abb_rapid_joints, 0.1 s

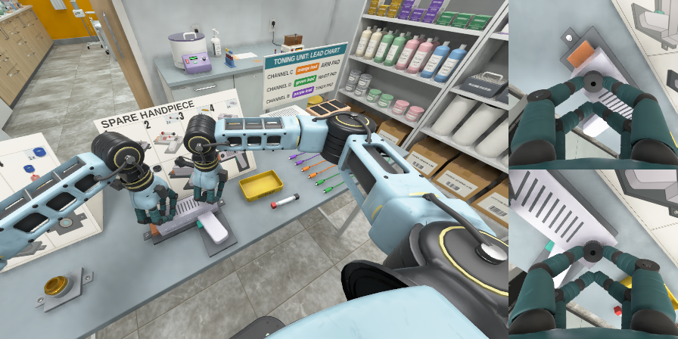R joints 83 35 -86 99 -97 87 -69, 480 -96 76, 4 5 -100, 69 -73 0, 19, tips 19 -18 131, 19 18 131, -19 7 127, -19 -5 127. L joints 78 22 -78 88 -98 95 23, 481 39 78, -5 -5 -100, 75 -66 0, 18, tips 19 17 131, 19 -17 131, -19 -6 127, -19 6 127. Torso joints 693. Base. Camera 125 -40 534, 61 -34 -72, -49 -87 0
T_ROB_R: MoveAbsJ [83.4,34.6,-86.1,99.4,-96.7,87.5,-68.8], vmax, fine, tool0;
T_ROB_R: g_MoveTo 19.5;
T_ROB_R: Set_thumb [18.7,-17.9,130.9];
T_ROB_R: Set_index [18.6,17.8,131.1];
T_ROB_R: Set_middle [-18.6,6.9,127.0];
T_ROB_R: Set_ring [-18.6,-5.1,126.8];
T_ROB_L: MoveAbsJ [77.6,21.5,-78.0,87.5,-98.3,95.1,23.2], vmax, fine, tool0;
T_ROB_L: g_MoveTo 18.3;
T_ROB_L: Set_thumb [19.0,17.3,130.8];
T_ROB_L: Set_index [18.6,-17.2,130.9];
T_ROB_L: Set_middle [-18.6,-5.9,127.0];
T_ROB_L: Set_ring [-18.6,5.9,127.0];
Set_torso [692.7];
Set_base [0.0,0.0,0.0];

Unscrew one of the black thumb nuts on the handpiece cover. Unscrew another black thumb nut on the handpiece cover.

T_ROB_R: MoveAbsJ [83.0,35.7,-85.5,96.2,-93.7,85.7,-109.7], vmax, fine, tool0;
T_ROB_R: g_MoveTo 4.6;
T_ROB_R: Set_thumb [18.7,-4.4,126.2];
T_ROB_R: Set_index [18.6,-3.1,122.2];
T_ROB_R: Set_middle [-18.6,0.2,124.0];
T_ROB_R: Set_ring [-18.6,1.6,123.2];
T_ROB_L: MoveAbsJ [76.1,21.8,-76.0,87.3,-100.4,93.3,58.5], vmax, fine, tool0;
T_ROB_L: g_MoveTo 3.3;
T_ROB_L: Set_thumb [19.0,4.7,126.5];
T_ROB_L: Set_index [18.6,3.7,121.8];
T_ROB_L: Set_middle [-18.6,1.2,122.8];
T_ROB_L: Set_ring [-18.6,-1.3,122.7];
Set_base [0.1,-0.1,0.0];
